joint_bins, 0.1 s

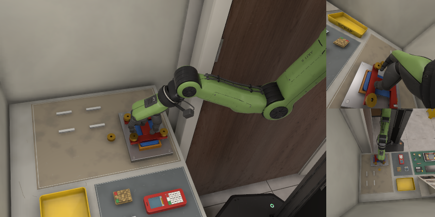R joints 17 0 95 -74 0, 575 -154 881, 0 0 -100, 100 0 0, 23, tips 15 21 124, 14 74 125, 6 44 74, -10 40 66. Torso joints 773. Base. Camera 670 477 1706, -15 -65 -74, -99 10 11

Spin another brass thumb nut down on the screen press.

126 126 130 127 125 56 128 128 128 128 128 128 128 128 128 128 128 128 128 128 128 128
